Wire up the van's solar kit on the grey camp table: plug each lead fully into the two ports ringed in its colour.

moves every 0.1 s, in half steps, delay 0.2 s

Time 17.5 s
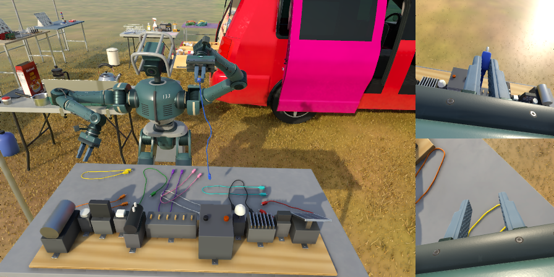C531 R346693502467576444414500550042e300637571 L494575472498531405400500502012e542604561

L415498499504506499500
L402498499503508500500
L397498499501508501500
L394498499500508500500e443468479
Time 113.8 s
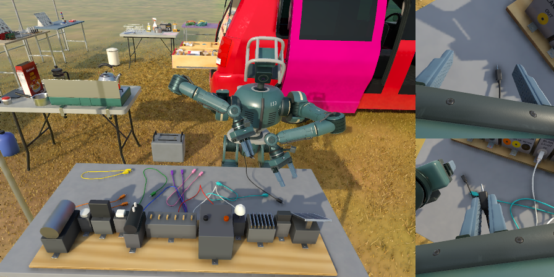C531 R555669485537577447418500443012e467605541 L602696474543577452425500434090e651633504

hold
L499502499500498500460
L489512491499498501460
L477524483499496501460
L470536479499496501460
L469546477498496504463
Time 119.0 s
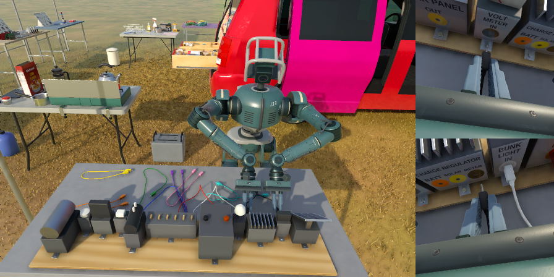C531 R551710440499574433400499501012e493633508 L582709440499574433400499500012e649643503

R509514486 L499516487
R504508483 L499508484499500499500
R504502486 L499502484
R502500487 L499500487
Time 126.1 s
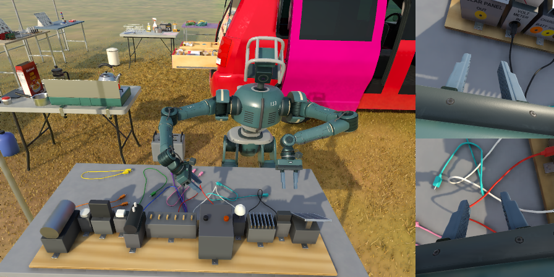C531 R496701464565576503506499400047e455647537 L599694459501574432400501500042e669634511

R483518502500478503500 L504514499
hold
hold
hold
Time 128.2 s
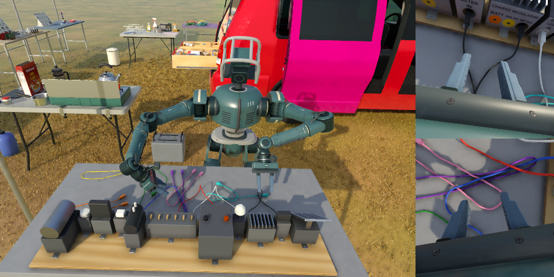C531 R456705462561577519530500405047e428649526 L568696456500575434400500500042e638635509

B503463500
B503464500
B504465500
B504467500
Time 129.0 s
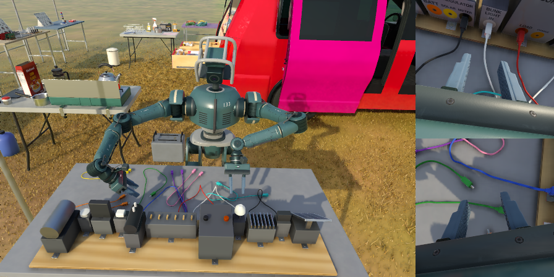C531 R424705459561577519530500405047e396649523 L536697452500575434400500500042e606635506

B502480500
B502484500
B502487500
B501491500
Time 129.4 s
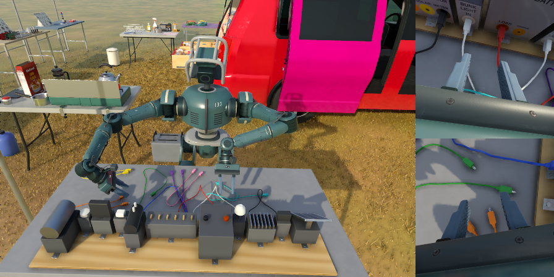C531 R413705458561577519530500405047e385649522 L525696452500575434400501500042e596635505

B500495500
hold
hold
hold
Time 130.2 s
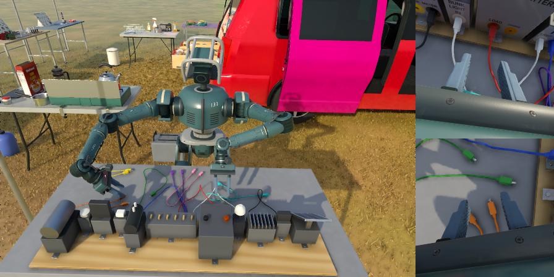C531 R409705458561577519530500405047e381649522 L521696451500575434400500500042e592635505

R497552494499498499500
R500546497
R499540499
R499530499
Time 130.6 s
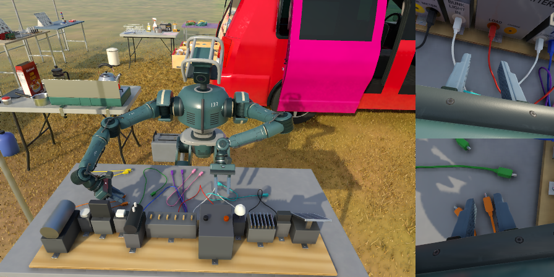C531 R409716457561576520532499405028e384655519 L521696451500575434400500500042e591635505

R500520500
R500510500
hold
hold
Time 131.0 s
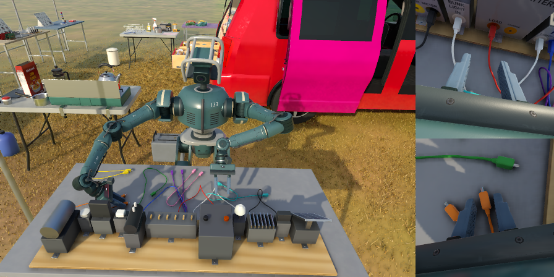C531 R409722457561576520532499405028e386658517 L521696451500575434400500500042e591635505

hold
R501502499
R501502499500498500472
hold
R503502500500500500500
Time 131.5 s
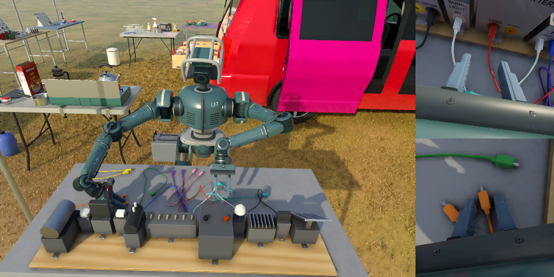C531 R409723457561577520532499405028e387659517 L521696451500575434400500500042e591635505

R501502499
hold
R500502500
R500498500
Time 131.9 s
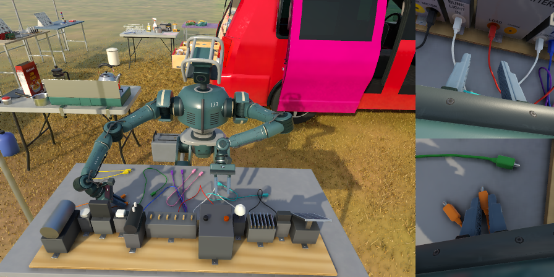C531 R409723457561577520533499406012e387659517 L521696451500575434400500500042e591635505

R500474500501504499500
R499444501502506496500
R499420501502512493500
R497406503502518490500
R497398503503520489500e469460531
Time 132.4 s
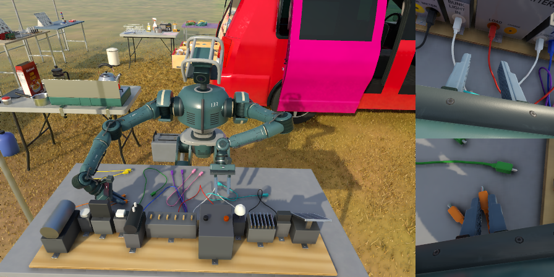C531 R409717457563576519530499405012e385656519 L521697451500575434400500500042e591635505

R497396503504520486500e472460531
R497396503502520487500
R497396503502520487500
R499396501502520487500
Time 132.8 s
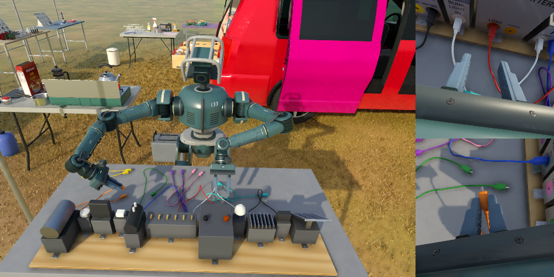C531 R408695457571570510516499401012e378648526 L521696451500575434400500500042e591635505

R497396500501522486500
R496396501499522487500
R497396503499520487500
R499396501499520487500
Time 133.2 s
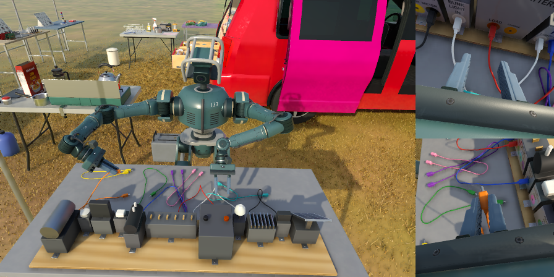C531 R408672457578563499499499400012e373642533 L521696451500575434400500500042e591635505

R499396501499522487500e492476524 L503500500
R499396501498522486500e492474521 L515496505500494500500
R499396501496520487500e495476515 L531492513500490500500
R499396501496520487500e498476513 L542490516500486500500
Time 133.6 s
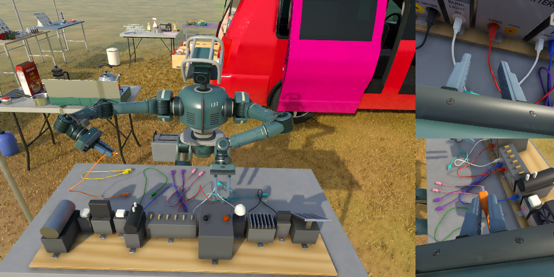C531 R407649457582555485483499402012e371638538 L521697451500575434400500500042e592635505

R499396501498522489500 L550490520500482500500
R497396500496522487500 L557488521501480499500
R500396500495522488500 L560488521503480500500
R500396500495522488500 L563488522501480501500
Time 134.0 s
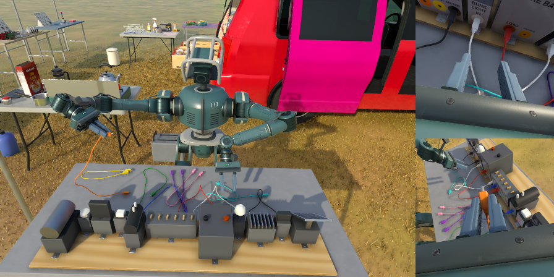C531 R407625458584546470467500406012e370632542 L530695455507575434401500490042e597634508

R500396500495520488500 L564488523500478500500e535492530
R500394500493520490500 L564490523501478499500e532492530
R499396499493522490500 L561492523501480499500e531494531
R501396499492522488500 L558496523500480500500
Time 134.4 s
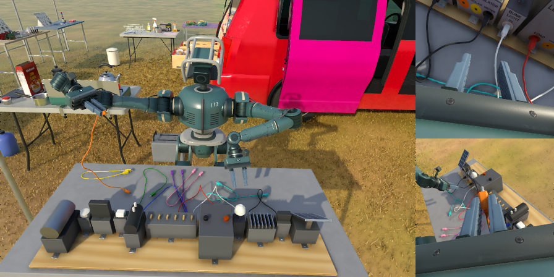C531 R407602458582537455452500412012e371627542 L544692460517576437403500474042e605633515

R501398499492522488500 L554498521500482500500
R500408500492520491500 L547500517503484500500
R500418500493516493500e520458501 L543504515503486500500
R500430500495514494500 L533510510500488500500
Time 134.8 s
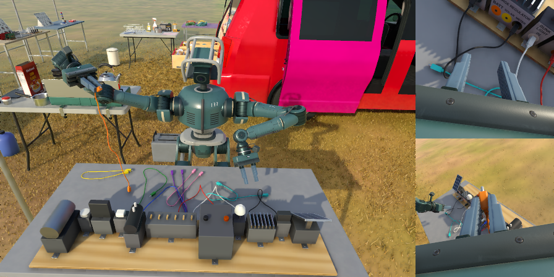C531 R406581458577529442440500420012e375618542 L555691464525576440408500461042e612633522

R501444499496512496500 L524516508500490500500
R501468499497508497500 L512512505500494500500
hold
hold
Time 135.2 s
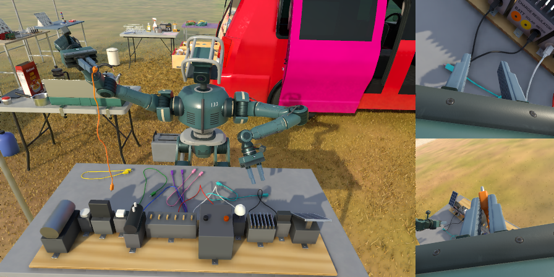C531 R407563458570522432430500429012e379610541 L564693467531577444412500452042e616635526

hold
L500500500
hold
hold
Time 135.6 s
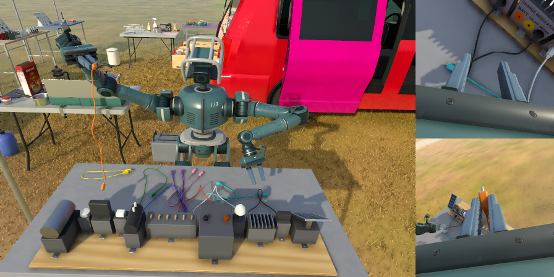C531 R407561458569521430429500430012e380609542 L565693467531577444413500451042e616635526

hold
hold
hold
B500501500
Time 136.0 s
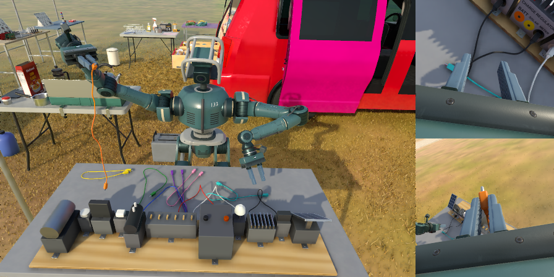C531 R407561458569521431429500430012e380609542 L565693467531577444413500451042e616635526

B500503500
R500500500 B499507500
B499511500
B499514500
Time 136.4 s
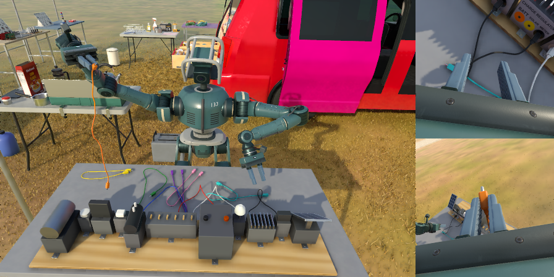C531 R407561458569521431429500430012e380609542 L565693467531577444413500451042e616635526

B498518500
B498522500
B498525500
B497527500
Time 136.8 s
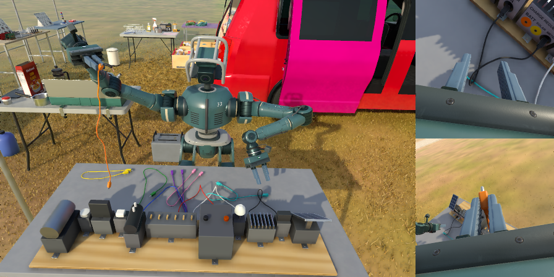C531 R412562458569521431429500430012e386609542 L570693468531577444413500451042e622635526

B497530499
B497532499
B497534500
B497535500
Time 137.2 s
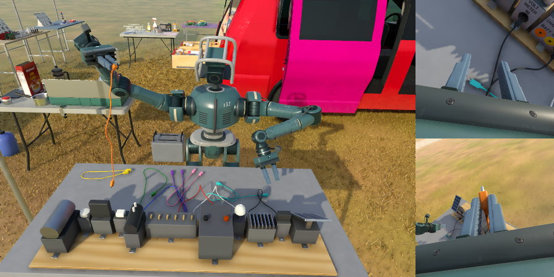C531 R425562460569521430429500430012e398609543 L583693469531577444413500451042e634635527

B497537500
B496538500
B496538500
B497537499
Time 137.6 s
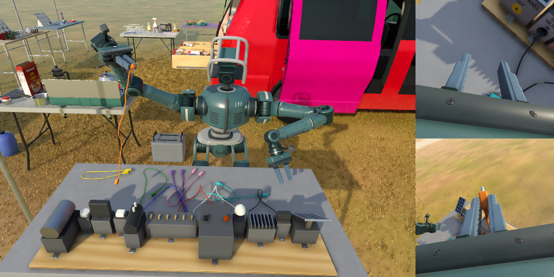C531 R441562461569521430429500430012e414609545 L599693470531577444413500451042e650635528

B497537499
B497536500
B496535500
B497533500
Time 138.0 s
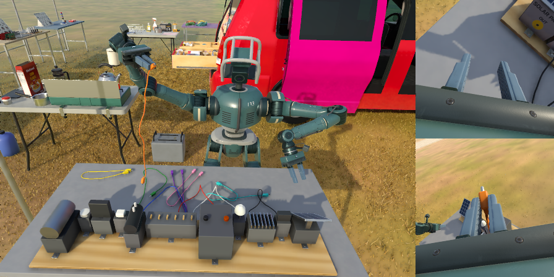C531 R457562462569521430429500430012e430609546 L615693471531577444413500451042e667635530

B497531500
B497528500
B498526500
B498523500
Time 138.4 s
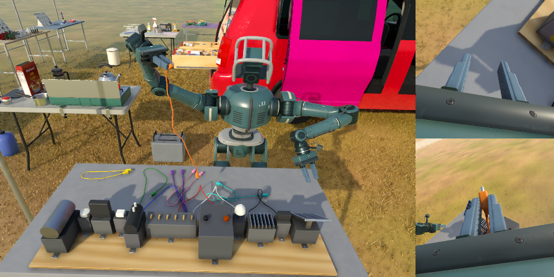C531 R472561464569521430429500430012e445609548 L630693473531577444413500451042e682635531

B498520499
B498516499
B499512500
B499508500
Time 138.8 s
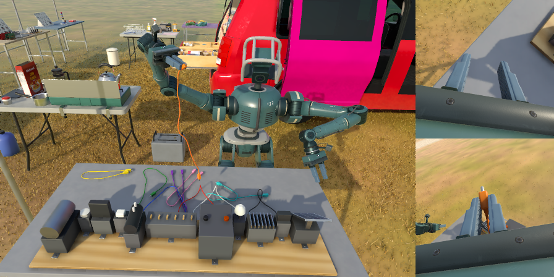C531 R483561464569521430429500430012e456609549 L641693474531577444413500451042e692635532

B500504500
hold
hold
hold
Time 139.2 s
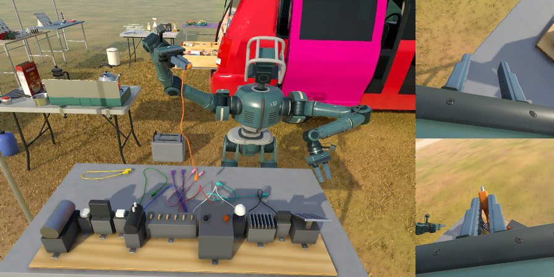C531 R486561465569521430429500430012e460609549 L645693474531577444413500451042e696635532

hold
hold
hold
hold
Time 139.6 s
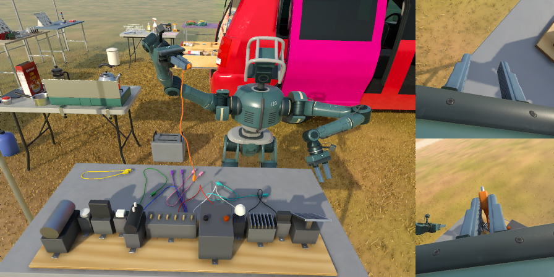C531 R486561465569521430429500430012e459609549 L644693474531577444413500451042e696635532

hold
hold
hold
hold
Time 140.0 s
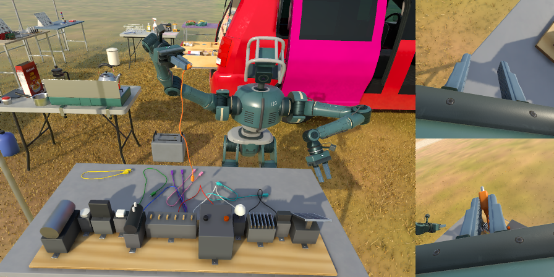C531 R486561465569521430429500430012e459609549 L644693474531577444413500451042e696635532

R527502497
R557502494
R578504491500502500500
R588504490
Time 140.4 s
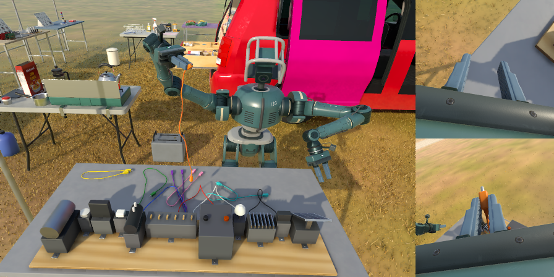C531 R488562465569521430429500430012e459610549 L644693474531577444413500451042e696635532

R595504489500502500500
R600506488
R601506490500502500500e516480494
R601506490
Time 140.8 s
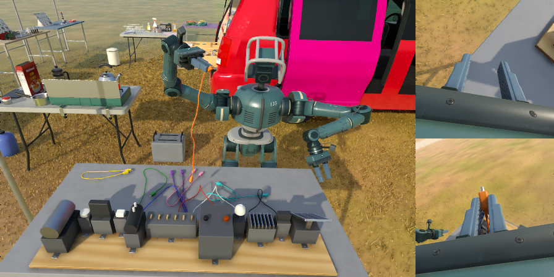C531 R505562463568521430428500431012e460610548 L644693474531577444413500451042e696635532

R601502492500502500500
R601506490
R600504488500502500500
R600504488500504500500
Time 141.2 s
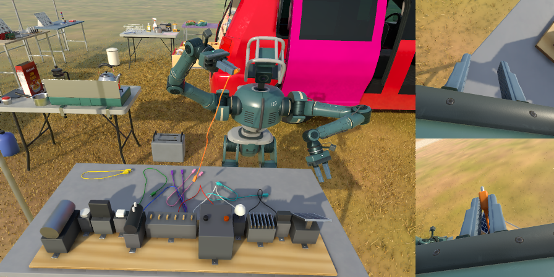C531 R530564461567521429427500432012e464605546 L644693474531577444413500451042e696635532

R601504490
R601504490500502500500e550462487
R600504488500502500500
R600504491
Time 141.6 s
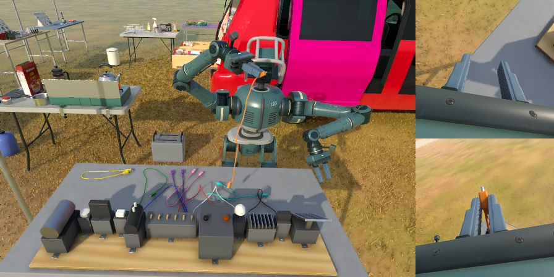C531 R550565459566521428426500433012e473599541 L644693474531577444413500451042e696635532

R600504491500502500500
R600504488
R601504490499502499500
R600506488499504499500
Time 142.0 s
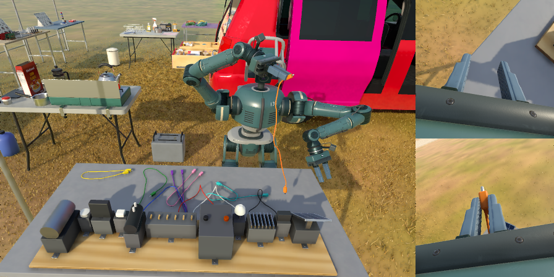C531 R575566456565521427425500434012e487591538 L644693474531577444413500451042e696635532

R600504488
R601504490500502500500e592486492
R598506489
R597504491500502500500
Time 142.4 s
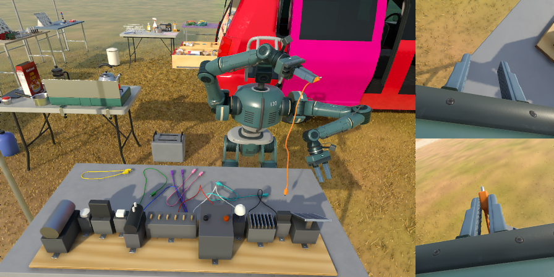C531 R598567454564521426424500435012e505586534 L644693474531577444413500451042e696635532

R588504490
R578504491
R565502495
R553502496499502499500
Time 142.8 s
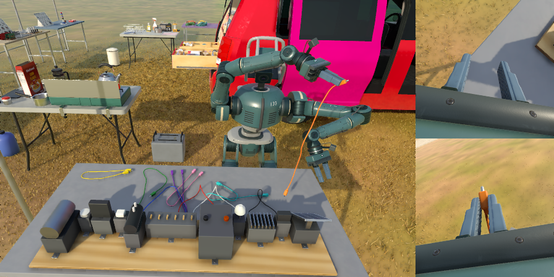C531 R619569452563521425423500436012e526586532 L644693474531577444413500451042e696635532

R529500496
R509500498
hold
hold
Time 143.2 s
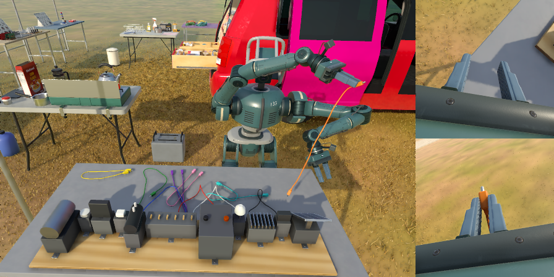C531 R631569451562521424423500436012e540590531 L645693474531577444413500451042e696635532

hold
R486526494504500504500
R472554490510502508500
R455568498511502509500
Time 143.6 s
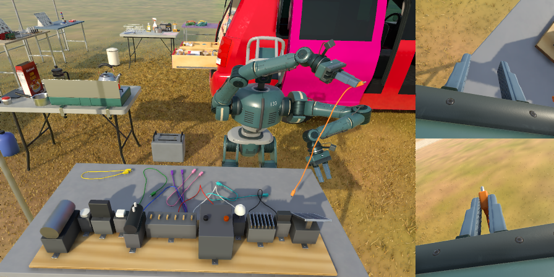C531 R631569451562520424423500436012e540590531 L644693474531577444413500451042e696635532

R441574513514502512500
R431572528516502512500
R427570536516502512500e419478524
R427568542516502512500e424482529
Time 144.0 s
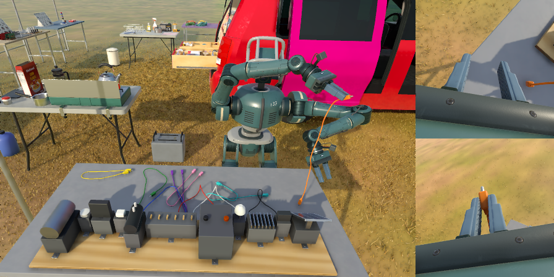C531 R621583451560530426422500437012e527587530 L644693474531577444413500451042e696635532

R428568543515502513500
R428568543515502513500
R427570542516502512500 L497500500500500500540
R427570542516502512500 L476502500500496500540
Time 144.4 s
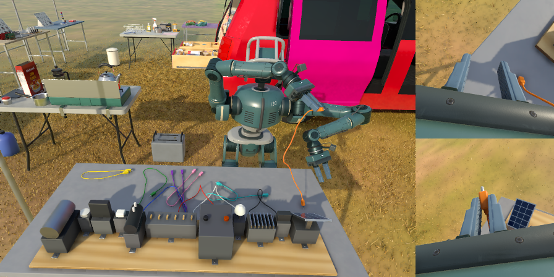C531 R605598459555544429421500439012e510584536 L644693474531577444413500451042e696635532

R429570540516502512500 L452504500500492500540
R427570539516502512500 L435506500500490500535
R430572539516502512500 L425506500500488500500
R436578536516504512500e455512519 L416508503500486500500e410494430
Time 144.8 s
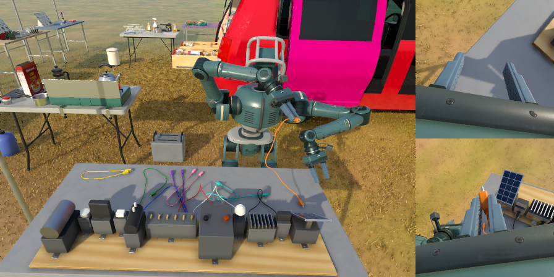C531 R589613468549556434420500440012e495585541 L639693474533577444414500449064e691635527

R443584533516504512500e465512515 L413508503501486499500
R453586526515502511500e473514506 L418506502501488499500
R464586519515502511500e483514496 L424506499500488500500
R474578516514502509500e490510492 L435506500500490500500e425502471
